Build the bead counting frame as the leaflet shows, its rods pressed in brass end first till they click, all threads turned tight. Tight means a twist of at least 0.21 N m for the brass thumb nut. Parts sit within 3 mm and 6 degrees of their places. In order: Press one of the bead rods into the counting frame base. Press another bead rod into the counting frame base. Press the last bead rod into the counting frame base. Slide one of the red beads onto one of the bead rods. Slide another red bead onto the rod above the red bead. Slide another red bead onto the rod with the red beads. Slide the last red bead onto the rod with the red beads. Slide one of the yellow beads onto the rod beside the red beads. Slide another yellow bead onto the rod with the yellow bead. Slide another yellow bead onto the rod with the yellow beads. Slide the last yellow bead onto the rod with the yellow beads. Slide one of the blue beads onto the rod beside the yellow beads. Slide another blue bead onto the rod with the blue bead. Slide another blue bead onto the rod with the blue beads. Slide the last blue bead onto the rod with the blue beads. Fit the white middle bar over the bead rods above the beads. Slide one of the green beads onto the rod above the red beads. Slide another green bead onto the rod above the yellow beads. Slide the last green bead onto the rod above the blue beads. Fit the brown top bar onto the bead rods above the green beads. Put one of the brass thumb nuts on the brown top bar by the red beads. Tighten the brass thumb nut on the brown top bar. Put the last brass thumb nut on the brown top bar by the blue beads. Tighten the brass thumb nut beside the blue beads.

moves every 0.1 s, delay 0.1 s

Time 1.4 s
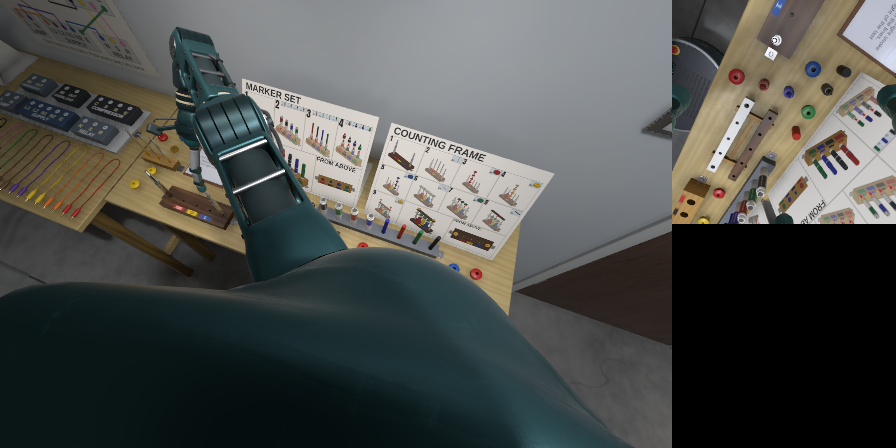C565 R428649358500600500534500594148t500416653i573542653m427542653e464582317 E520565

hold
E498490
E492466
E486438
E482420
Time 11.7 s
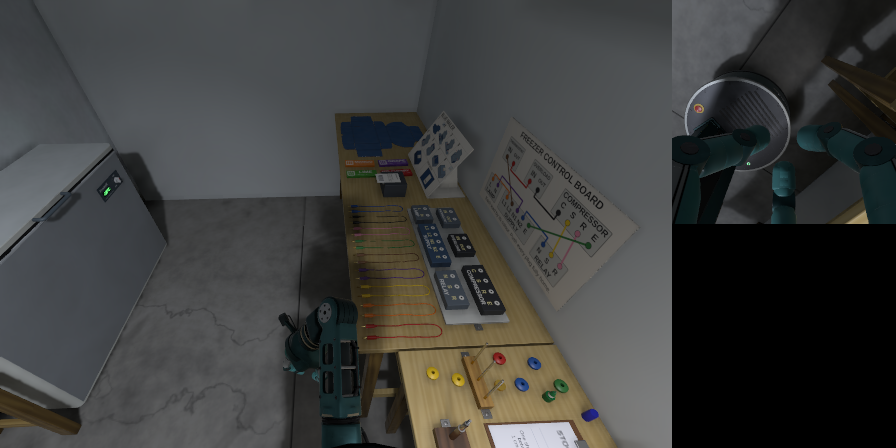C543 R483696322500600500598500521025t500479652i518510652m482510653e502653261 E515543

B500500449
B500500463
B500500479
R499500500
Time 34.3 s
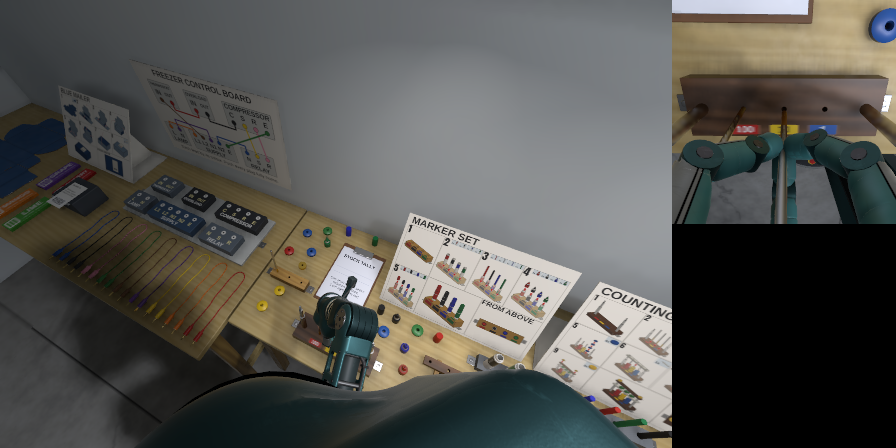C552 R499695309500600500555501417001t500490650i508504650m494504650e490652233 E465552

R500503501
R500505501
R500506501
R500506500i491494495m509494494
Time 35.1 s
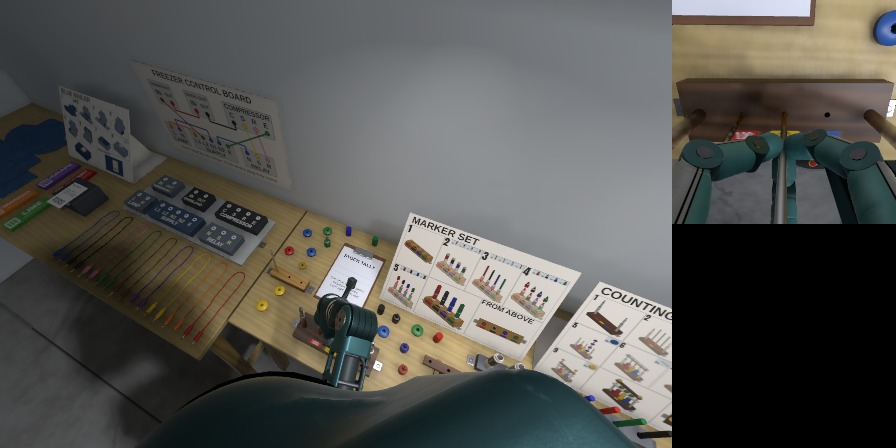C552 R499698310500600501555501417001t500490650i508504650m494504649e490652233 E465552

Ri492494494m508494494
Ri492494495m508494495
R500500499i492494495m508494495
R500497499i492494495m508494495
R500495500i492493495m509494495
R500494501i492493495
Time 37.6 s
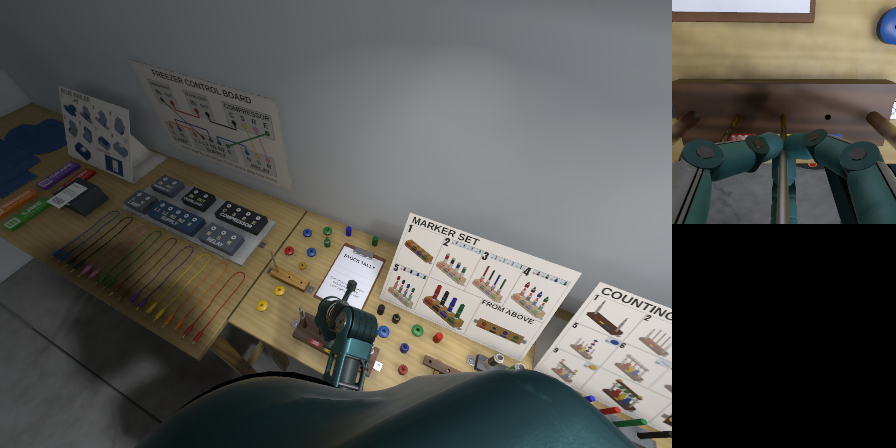C552 R499701309500600501555501417001t500490650i508504650m494503650e490652232 E465552

R499510498i492493494m508494494
R499510498t500507497i492493495m508494495
Ri493493495m508494495
R501503500i493493496m508494496
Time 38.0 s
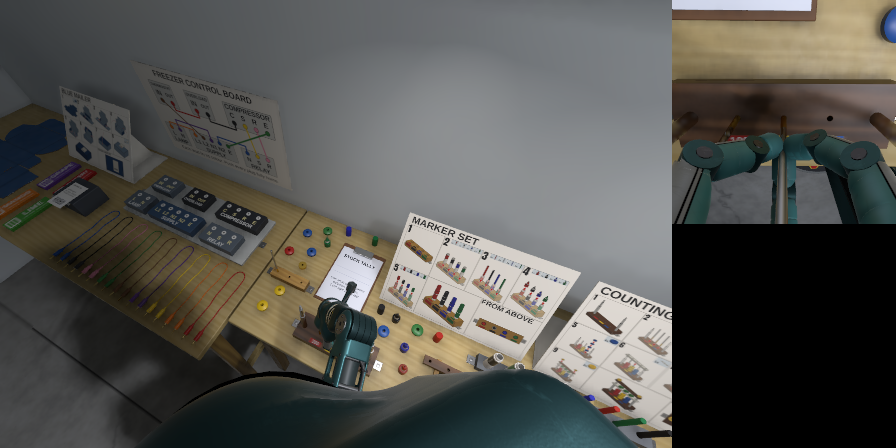C552 R499702310500600502555501417000t500490650i507504649m494503649e490652232 E465552

R501499501i493493496m508494496
R500496502t500508496i493493495m508494495
R500493502i493493495m508493495
R501493501i492492495m509493494
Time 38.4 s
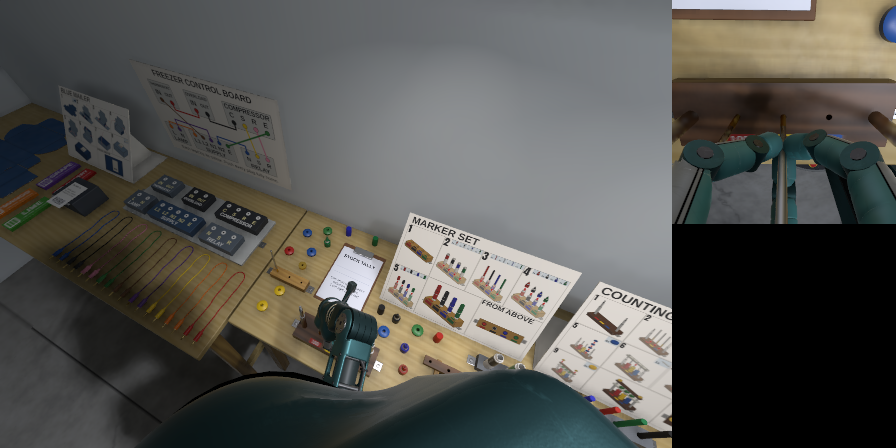C552 R499701309500600500555500417001t500490651i508504650m494504650e490652231 E465552

Ri492492494m509493494
Ri492492494m509493493
Ri492492494m509493493
Rt500506497i494494496m508494495
R500498501t500502499i498498498m503498498
Rt500499500i501500500m499500500
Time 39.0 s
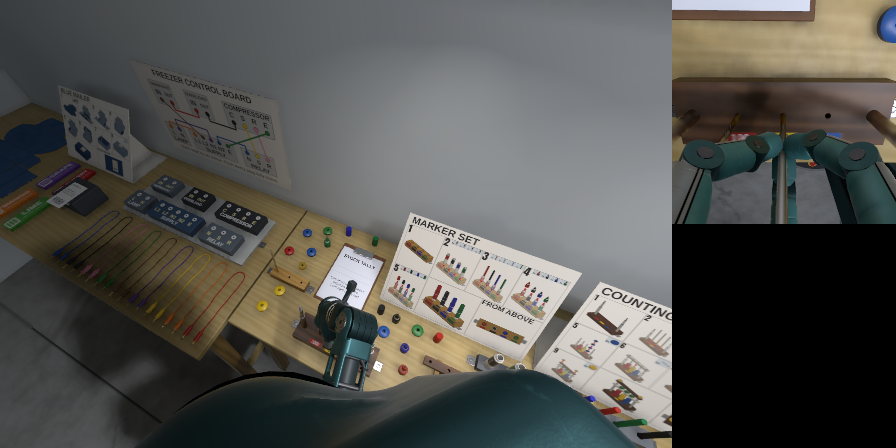C552 R499700309500600500555500417001t500489651i507504650m493504650e490652232 E465552

R500499501i501501500
Rt500498500i502501500m499500499
Rt500497500i502501500m499500499
Rt500494500i505503500m495503499
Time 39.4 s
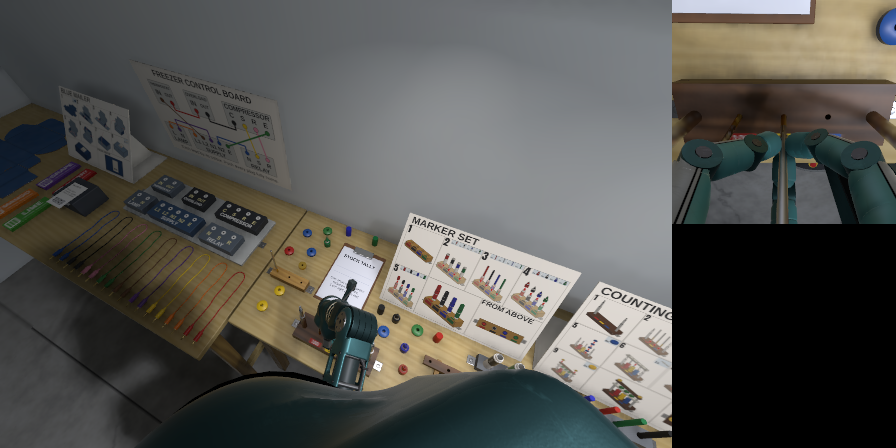C552 R499700310500600501555501417006t500488651i509505650m490506651e490652232 E465552

Rt500493501i507504501m492505501
Rt500494501i507504501
Ri505503502
Rt500498501m498501501
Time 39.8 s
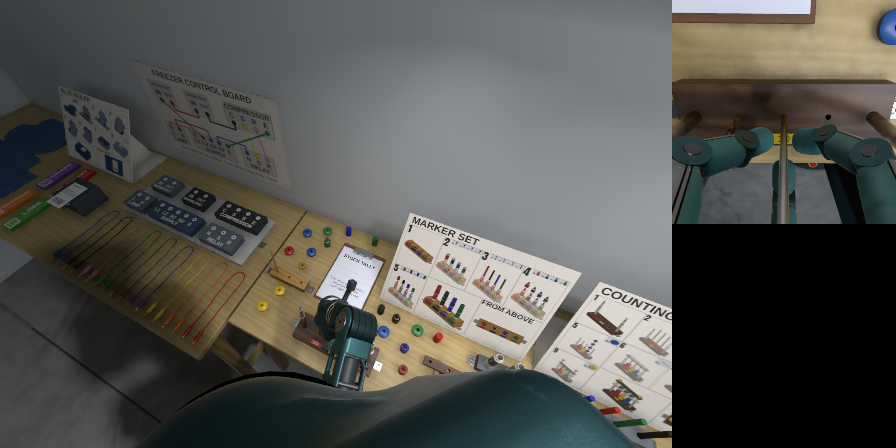C552 R499700310500600501555501417020t500481652i515509651m484509651e490652232 E465552

hold
R500501499
hold
hold
hold
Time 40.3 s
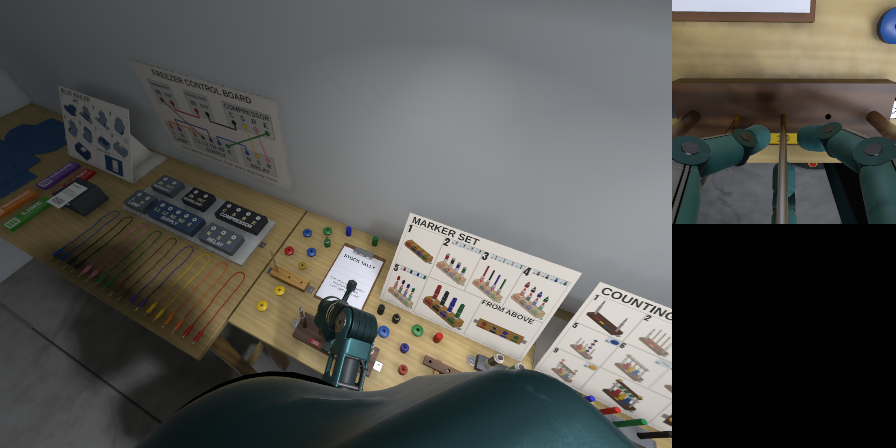C552 R499700309500600501555501417025t500479653i518510652m482511652e490652232 E465552

R500492500
R500481500
R500466500
R500455500
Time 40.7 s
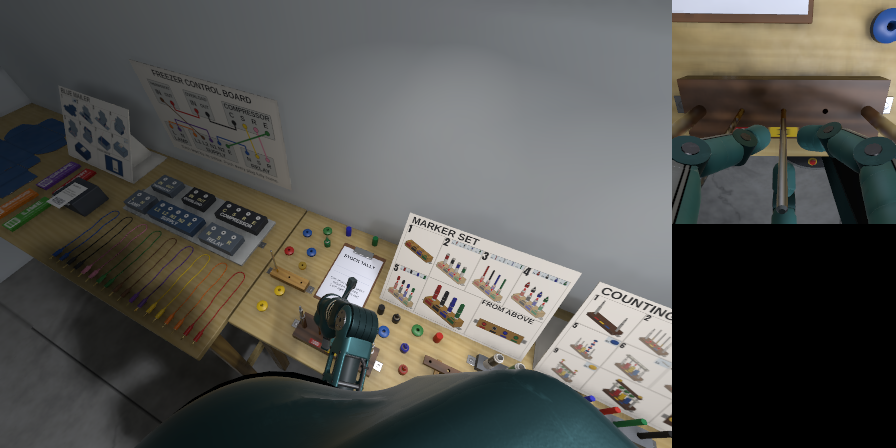C552 R499695309500600501555501417025t500479653i518510652m482511652e490652232 E465552

R501453500
R500457501
R495468508
R489479516
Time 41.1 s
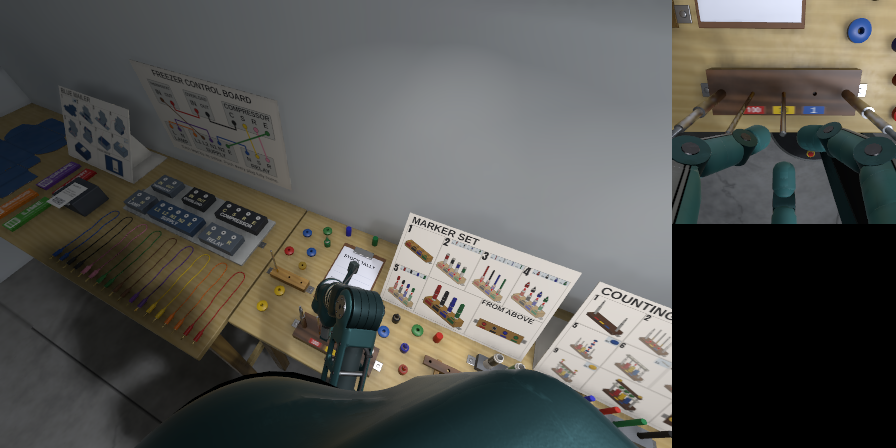C552 R498674311500600501555501417025t500479653i518510652m482511652e493652242 E465552

R481489528498500501500
R473495538
R467500543
R465502543
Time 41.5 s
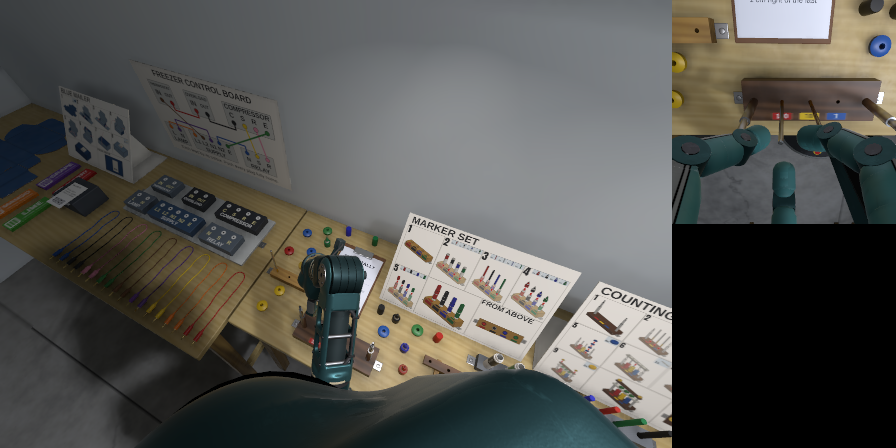C552 R489671323499600499555499417025t500479653i518510652m482511652e494651253 E465552

R465504542
R465505541
R464506540
R464506540502500500500
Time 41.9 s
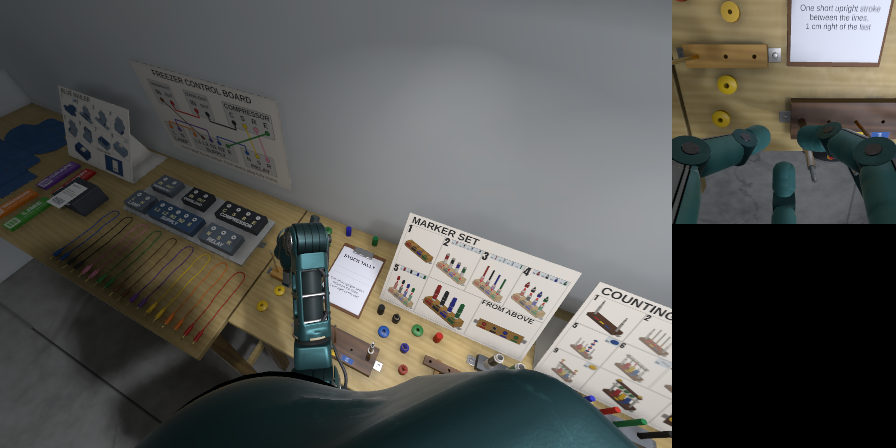C552 R474673341500600498555499417025t500479653i518510652m482511652e490647268 E465552

R463506540
R463507539
R467507535501500500500
R472506529
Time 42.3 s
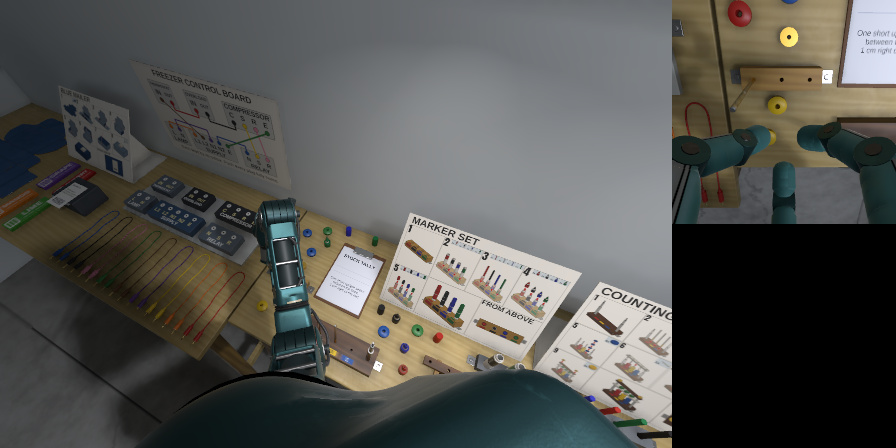C552 R458676358500600499555499417025t500479653i518510652m482511652e483640281 E465552

R482507520
R491508510
R498506503
R500502501
